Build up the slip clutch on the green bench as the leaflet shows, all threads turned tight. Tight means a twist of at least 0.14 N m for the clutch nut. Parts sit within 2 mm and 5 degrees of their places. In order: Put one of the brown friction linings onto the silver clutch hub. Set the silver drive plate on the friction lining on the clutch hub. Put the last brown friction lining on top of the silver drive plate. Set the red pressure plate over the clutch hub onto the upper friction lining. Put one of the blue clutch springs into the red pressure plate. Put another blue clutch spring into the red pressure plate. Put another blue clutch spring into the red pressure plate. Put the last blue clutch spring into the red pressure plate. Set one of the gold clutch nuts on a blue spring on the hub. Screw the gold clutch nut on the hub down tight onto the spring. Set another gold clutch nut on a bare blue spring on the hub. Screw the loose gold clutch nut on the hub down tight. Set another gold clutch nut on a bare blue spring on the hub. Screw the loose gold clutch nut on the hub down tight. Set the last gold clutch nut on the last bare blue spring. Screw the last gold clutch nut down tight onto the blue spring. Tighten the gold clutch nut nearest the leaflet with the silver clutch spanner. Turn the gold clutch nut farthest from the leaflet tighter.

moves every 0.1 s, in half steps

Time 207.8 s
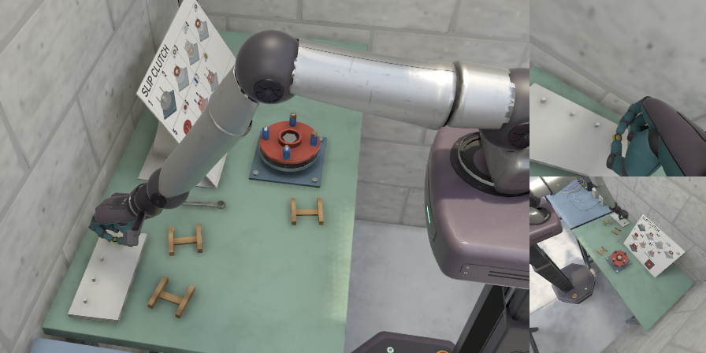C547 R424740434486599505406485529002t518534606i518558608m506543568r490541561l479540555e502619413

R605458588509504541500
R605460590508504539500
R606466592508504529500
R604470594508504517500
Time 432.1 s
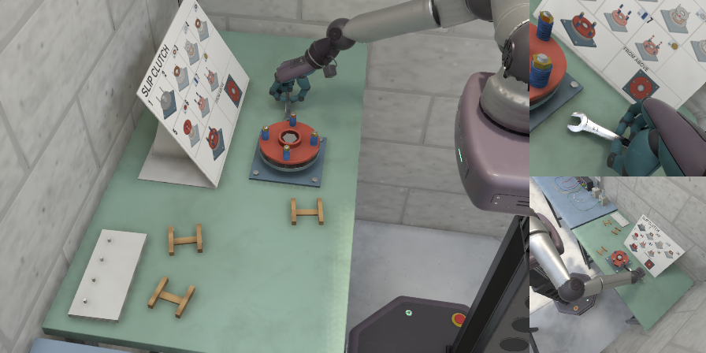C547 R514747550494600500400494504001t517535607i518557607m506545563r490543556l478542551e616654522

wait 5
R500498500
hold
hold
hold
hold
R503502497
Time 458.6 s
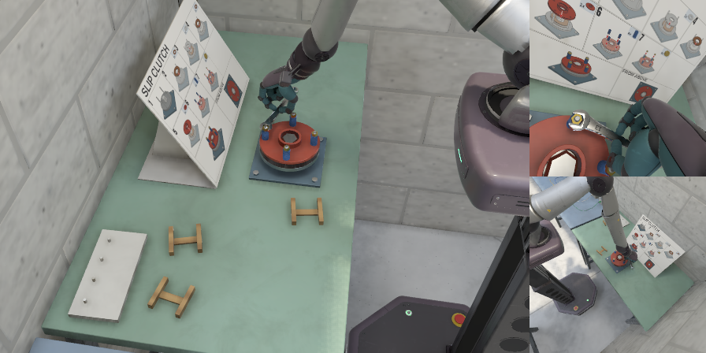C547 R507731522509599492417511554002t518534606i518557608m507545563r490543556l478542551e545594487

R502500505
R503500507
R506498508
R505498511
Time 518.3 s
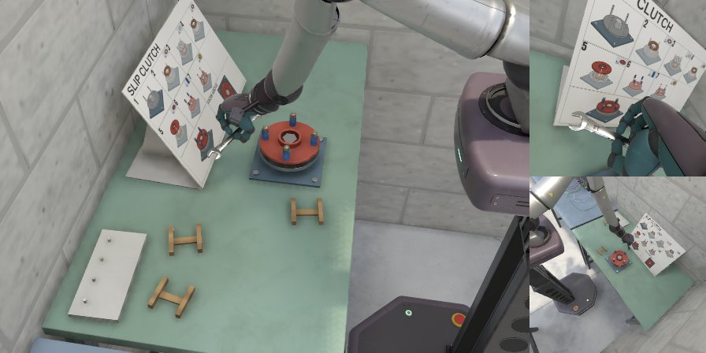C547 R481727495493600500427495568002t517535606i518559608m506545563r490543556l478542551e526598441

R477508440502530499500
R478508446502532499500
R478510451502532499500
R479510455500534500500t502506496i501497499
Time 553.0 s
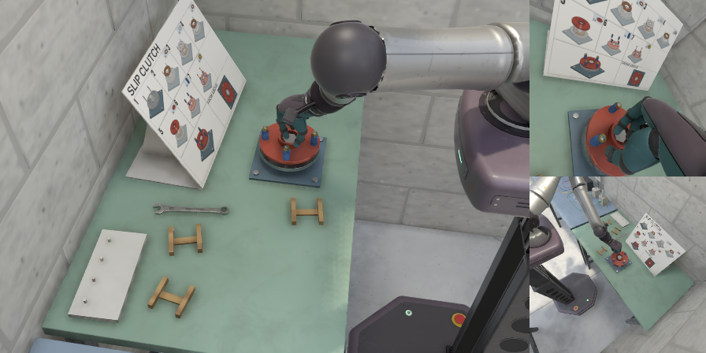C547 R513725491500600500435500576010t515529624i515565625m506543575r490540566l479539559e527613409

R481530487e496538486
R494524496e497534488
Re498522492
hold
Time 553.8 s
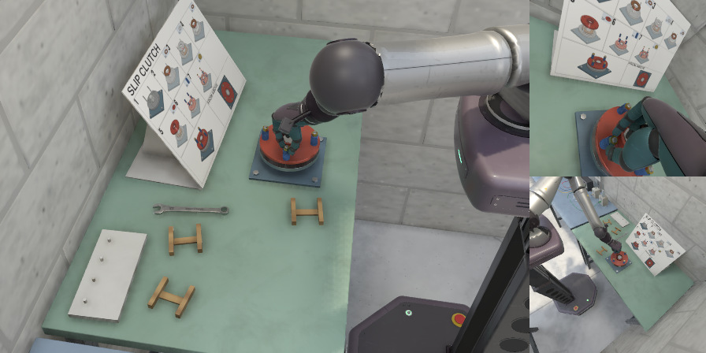C547 R511729490500600500435500576006t515531625i516561626m506543575r490540566l479539559e527618407

Rt500501500i501494500
R503498501500502500500t500502499i500496499
Rt501513496i501488495m500500498r500500499l500500499
R503500501t503525491i504479490m500500497r500500497l500500498
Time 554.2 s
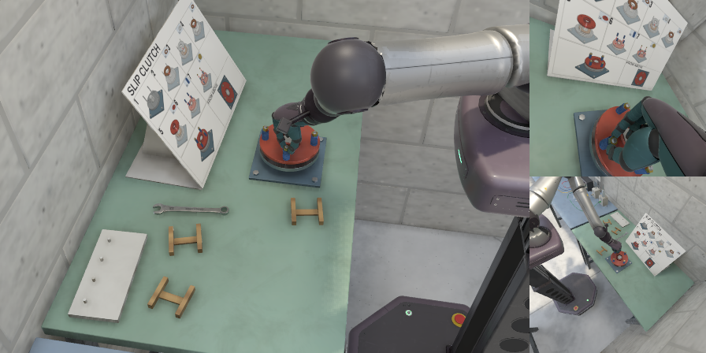C547 R511729490500600501437499578002t515533624i516556625m506544574r490540565l479539559e527617406

Rt502521493i503482492l500500497
Rm500500497r500500497
Rt502520493i498482492m500500497r500500497l501500497
Rt504521492i504481492m500500497
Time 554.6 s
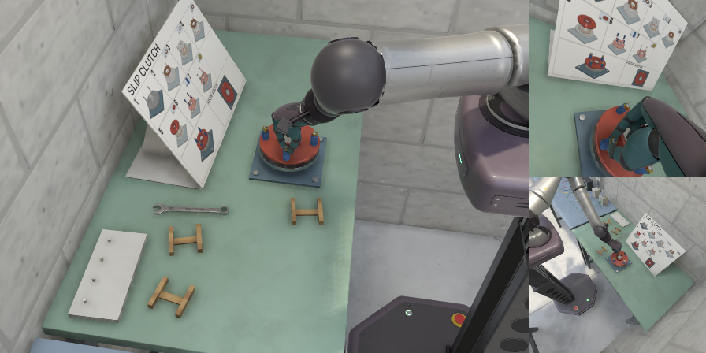C547 R511729490500600501437499578001t514534624i516556625m506544571r490540562l479539556e527617406

Rt504522492m500500497r500500497l500501498
Rt504523491i503479491m500500497l500501498
Rt503524491i498477489m500500497r499501498
Rt506525490m500500497l500501498
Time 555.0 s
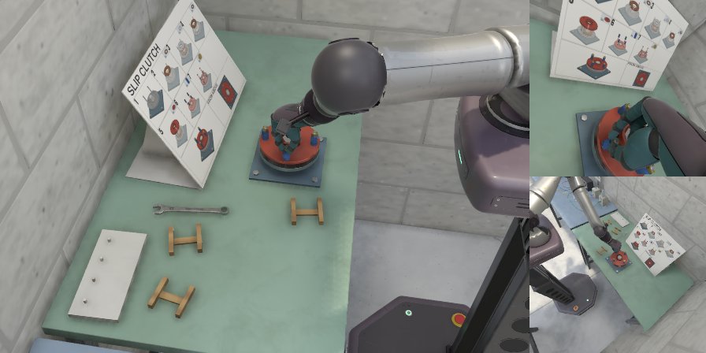C547 R510729489499600500437499577000t513535624i520553624m506544566r490540559l479540553e527617406

Rt508525489r500501498
Rt508527488i502480489m500501498
hold
Rt498523490i503477488m500501498r500501499l500501499
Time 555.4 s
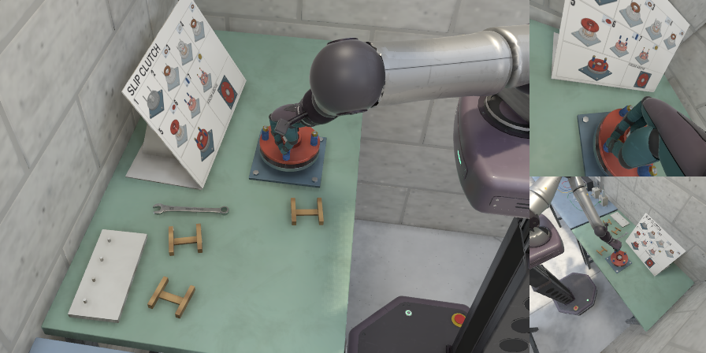C547 R509729488499600500436499577000t520540623i517552624m506545564r490541557l479541552e527617406

hold
Rt498520491i504480490m501500500
R514498511t496508496i501493496m500499505r499500503l500500502
R514494511t494493501i498508501m500499509r500499504l501498506
R514490511t495488502i498513502m499500506r500498508l501498507
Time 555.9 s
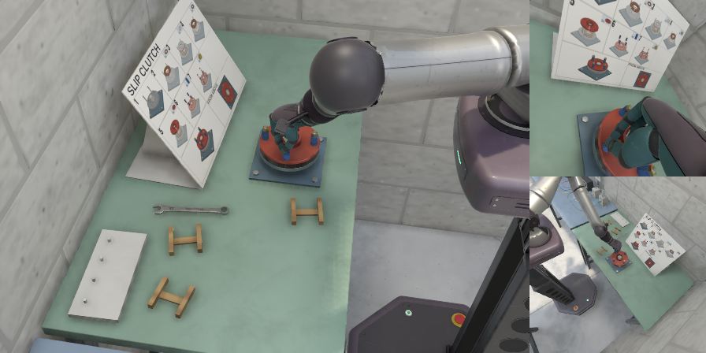C547 R510728489499600500437499577000t521538623i517555624m507544569r490541560l479540555e527617406

R513488509t493487502i497515502m500500506
R510490507t492490501i497511501m500499503l500499503
Rt497497500i499503500m500499503r500500502
R501496502t500501500
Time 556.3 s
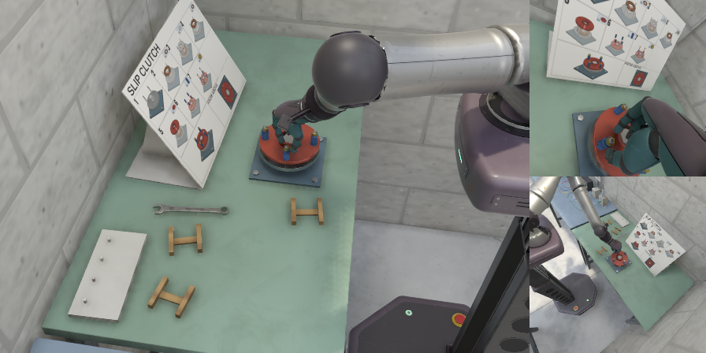C547 R511727490500600500437499578013t513527625i515567626m506543574r490540565l479539559e527615407

Ri500498500
hold
Ri500499500
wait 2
R502504499
R502508499499502498500
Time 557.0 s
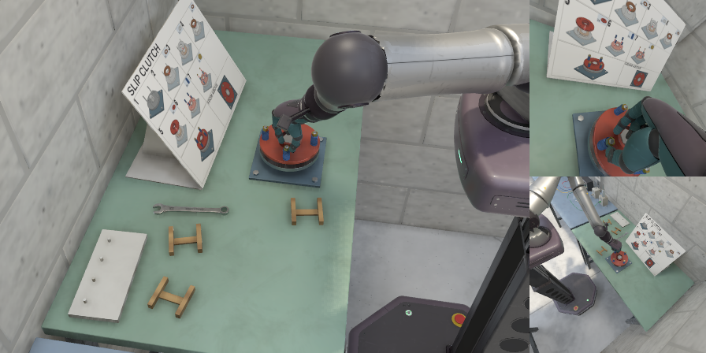C547 R511727490500600501437499578010t514529625i515565626m506543574r490540566l479539559e527615407

R502510499
R502508499
R503506501
hold
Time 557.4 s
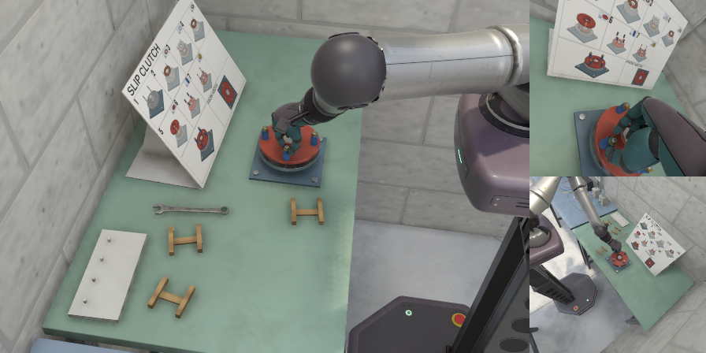C547 R511728489501600500438500578010t514529625i515565626m506543574r490540566l479539559e527616407

hold
hold
Rt501505500i501494500
R501498502499498503500
Rt501505500i501494500
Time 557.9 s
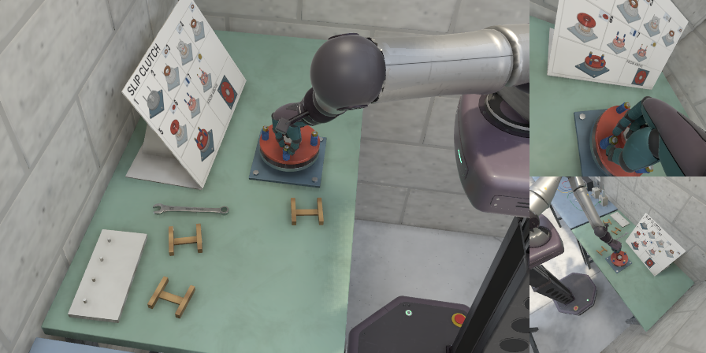C547 R511729489500600500438500578006t515531625i516561626m506543574r490540566l479539559e527616407

Rt500500499i500494500
Ri500494500
Rt500505499i500496499
R503500501t501510498i501493497m500500498r500501498l500500499
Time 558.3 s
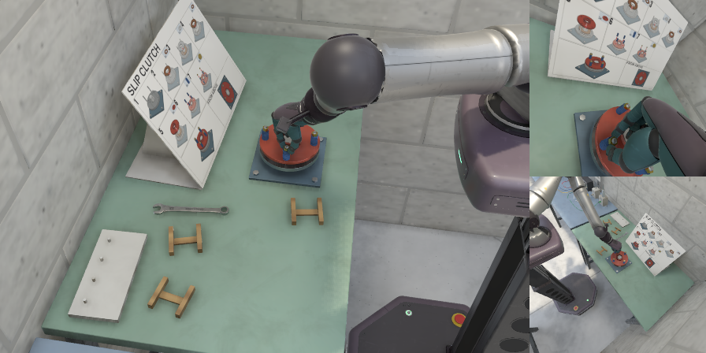C547 R511728490500600500437500578004t515531624i516558627m506543574r490540566l479539559e527616407

Rm500500497r500500497l500501498
Rt501510498i501493497m500500497l501500497
Ri501492498m500500497r500500497l501500498
Rt501510497i502491497m500500497l500501498
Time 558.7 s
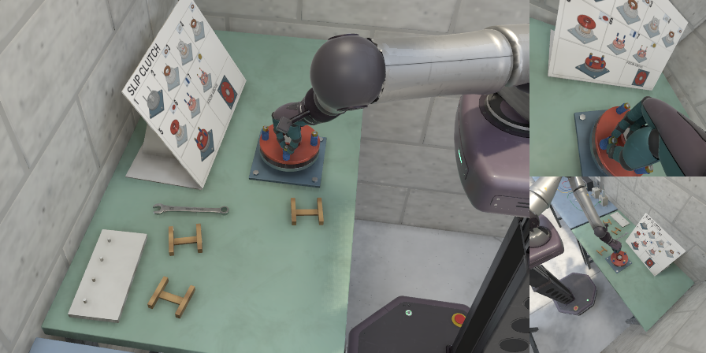C547 R511728489500600500437500578002t515533625i516557626m506543570r490540562l479539556e527616407

Rt501512497i502490497m500500497r500501498l500501498
Rt501513496i502488496m500500497r500501498
Rt501514496i502487495r500501498l500501498
Ri502486495m500501498r499501498
Rt501516495i502485494m500501498r499501498l500501498
Rt502517494m500501498r500501498
Rt502518494i503484494m500500498r500501498l500500498
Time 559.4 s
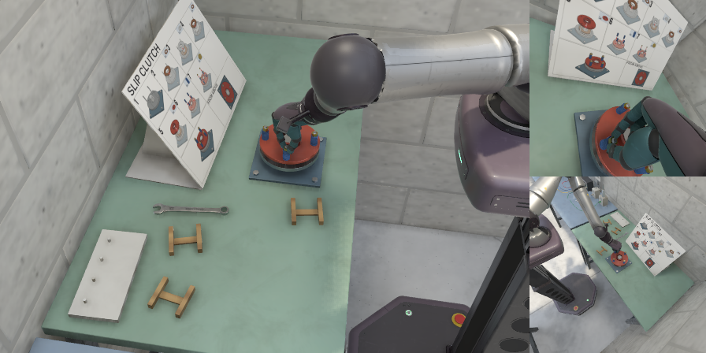C547 R511728490500600500437500578002t515534624i516556625m506545565r490542558l478541553e527616407

R503502501500506500500t502519493i503483493
R503502501500514500500t502520493i503481492
R503502501500522500500t502521492
R503502501500526500500t503522492i504479491
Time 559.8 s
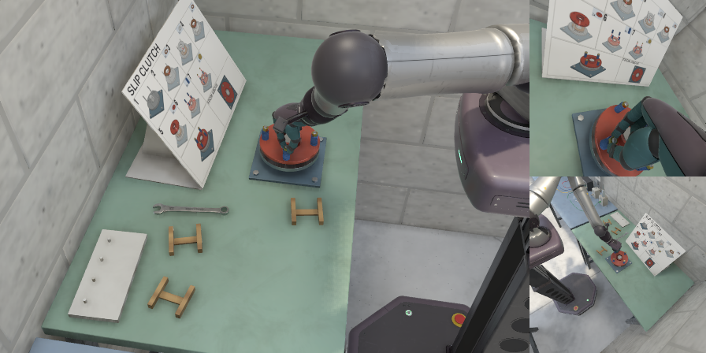C547 R511728489500600500442500582001t514534624i516556625m507544564r490542557l478541552e527615407

R503502503500528500500
R503502503500528500500t504524491i505477490
R503502501499522498500t504525490i504476489m500501499
R503502501499514498500
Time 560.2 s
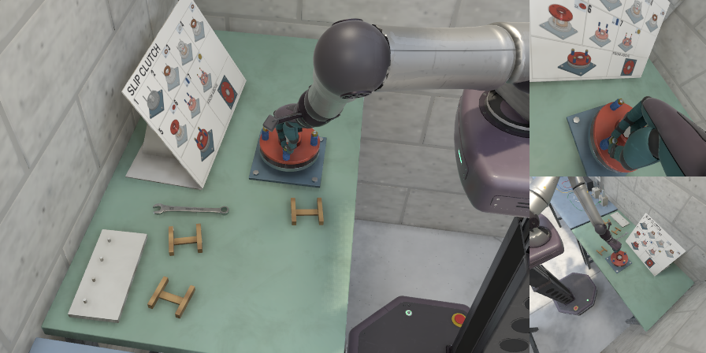C547 R511728489500600500456500590001t513535624i517556625m507545564r490543557l478541552e528611408

hold
Rt506526489i503476488m500500499r500501499l500501499
R503502501
hold
R503502501500502500500t507527488i504474487
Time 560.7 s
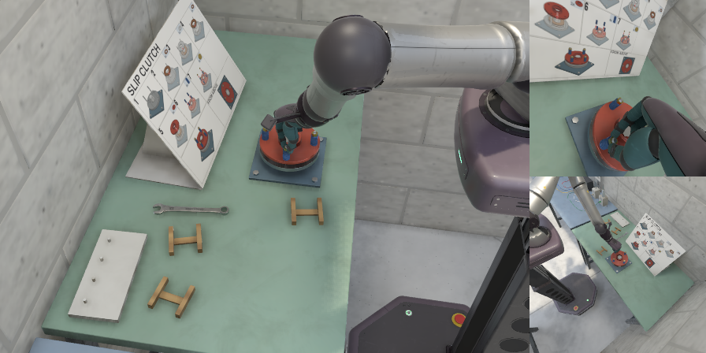C547 R511728490500600500458500591001t513535624i517556625m507545563r490543556l478542551e528611408

R503502501500514500500t507529487i504473486
R503502501500524500500t508529487
R503500501500522500500
R503500501500514500500
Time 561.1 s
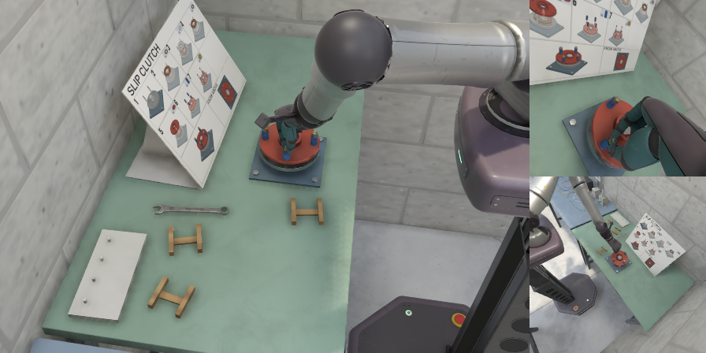C547 R511728489500600500467500594001t512535624i517556625m507545563r490543556l478542551e528609409

hold
hold
hold
R503502503498510501500t511529487
R505502502498518501500
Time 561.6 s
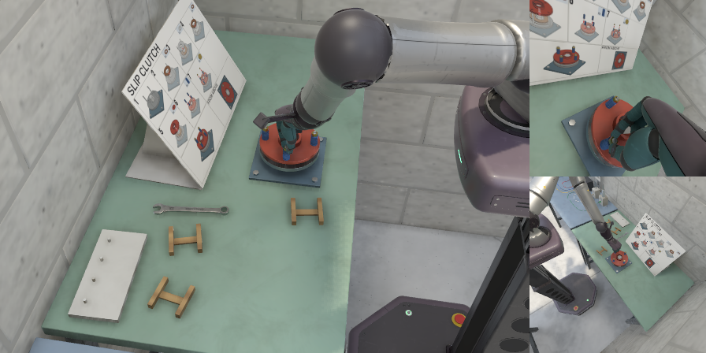C547 R511728489500600500470500595000t512535624i517556625m507545563r490543556l478542551e528608409

R505502502500518500500
hold
R503500501
hold
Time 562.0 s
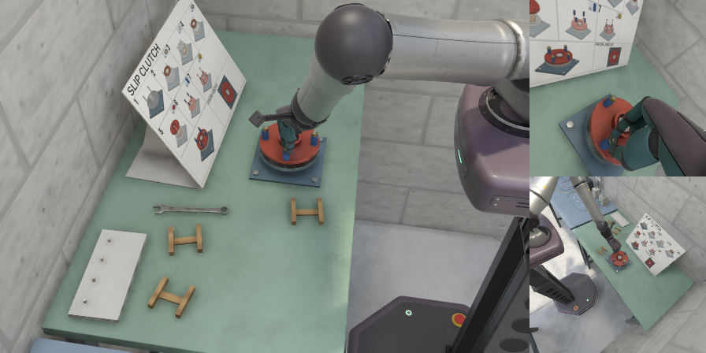C547 R511728489500600500477500597000t512535624i517556625m507545563r490543556l478542551e528607410

Rt513529487
hold
R503502501500504500500
R504502500500512500500
R504502500500516500500
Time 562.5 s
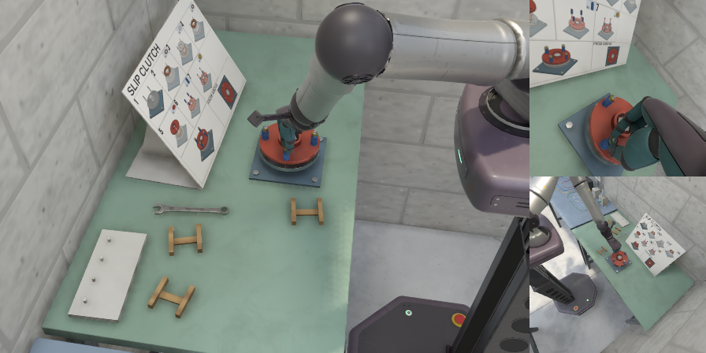C547 R511728489500600500480500598001t512535624i517556625m507545563r490543556l478542551e528607410

hold
hold
Rt514530486
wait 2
R503500501500506500500
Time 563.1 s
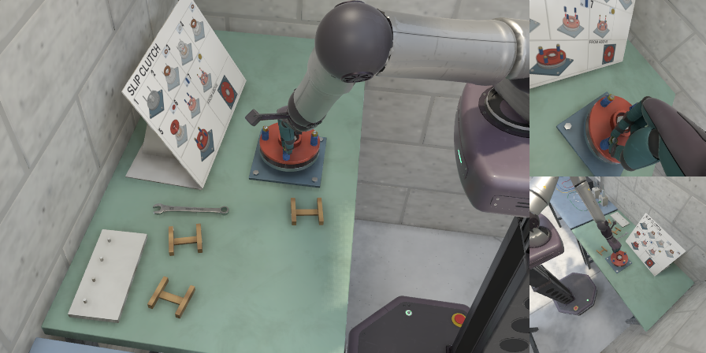C547 R511728489500600500484500599000t512535624i517556625m507545563r490543556l478542551e528607410

R503502501500512500500t515530486
hold
hold
hold
Rt516530486
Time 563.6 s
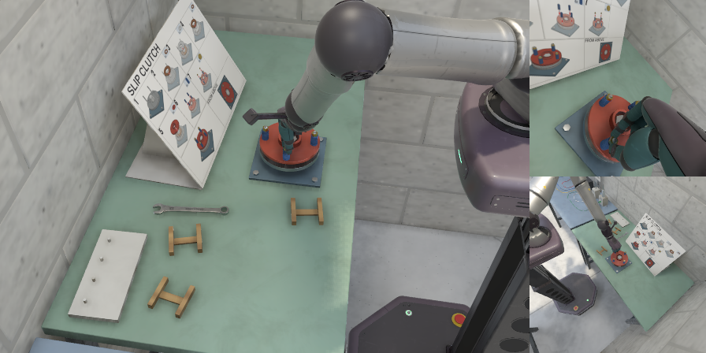C547 R511729489500600500489500599001t512535624i517556625m507545563r490543556l478542551e528606411

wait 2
R503500501498508501500t517530486
R503500501498512501500
R503500501500512500500
hold
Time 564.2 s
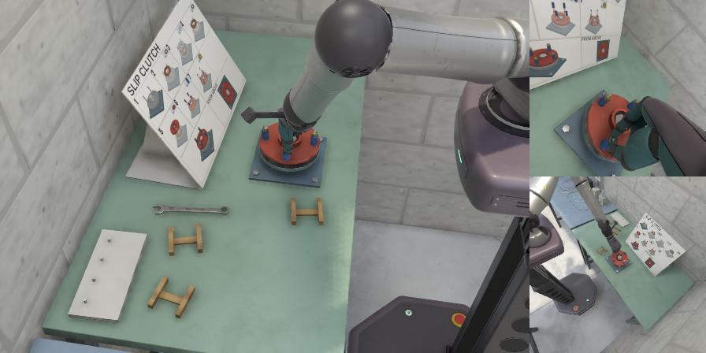C547 R511729490500600500493500600001t512535624i517556625m507545563r490543556l478542551e528606412

hold
hold
R503500501500498500500t512523491i502480491
R503500501498494501500t505508498i500493497
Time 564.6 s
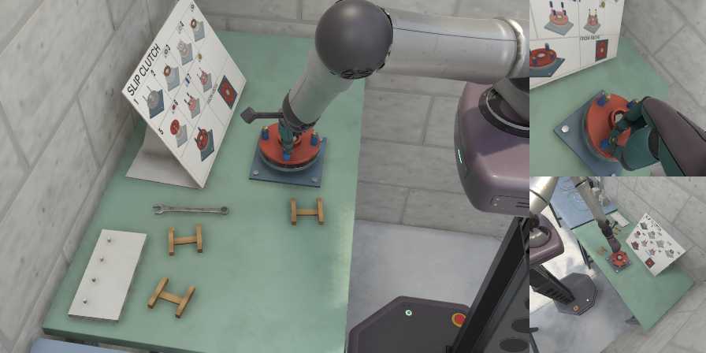C547 R511728489500600500494500600000t512535624i520556626m507545563r490543556l478542551e528606411

R503500501498488501500t500499500i499501500
R501502502500486500500t500496500i497503500
R503502503500484500500t501495500i499504500
R503500501500484500500t502484500i498517499m500499505r500498503l501498503
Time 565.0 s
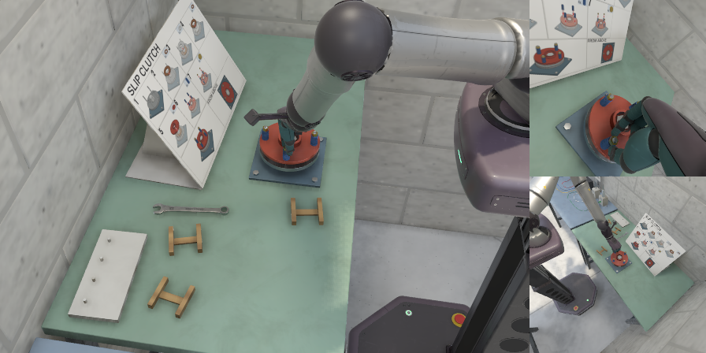C547 R511729489500600500486500599006t512531624i518559626m507545563r490543556l478542551e528606411

R503500501501484502500t504471499i498529498m500499506r500499503l501497505
R503494501501486502500t502479500i498523499m500500506r500498506l500499503
R503476503500484500500t502490500i499511500m500500506r500499503l500499505
R504454505501484502500m500499505
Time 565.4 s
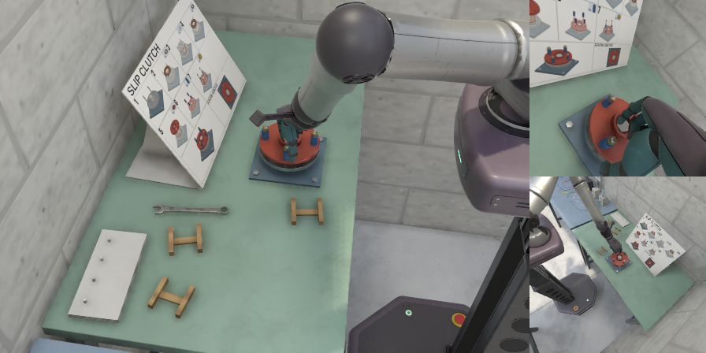C547 R511727489500600500476500597041t515508624i515585625m507544571r490541562l478540556e528607410

R509442509505480506500m500499504r500500502l501499504
R514442511509476511500e519504450
R519446513516474515500r500500502e520538427
R523446516518472520500r500500502e518564419
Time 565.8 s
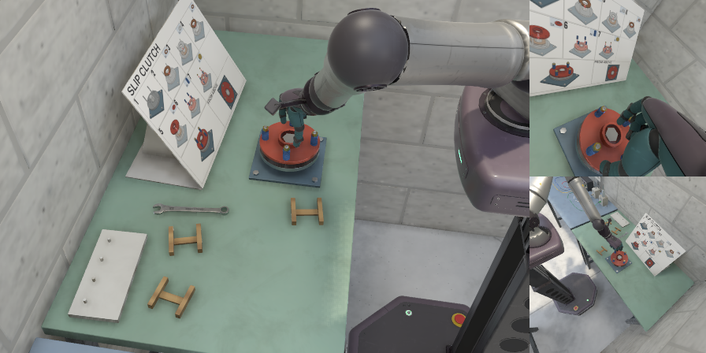C547 R513717491494600506463492593040t515509624i515584625m507543574r490541564l479539559e532605403

R525446517521470521500r500500502
R527444521522470523500
R525446521522470523500r500499501
R525448521521472521500r500499501
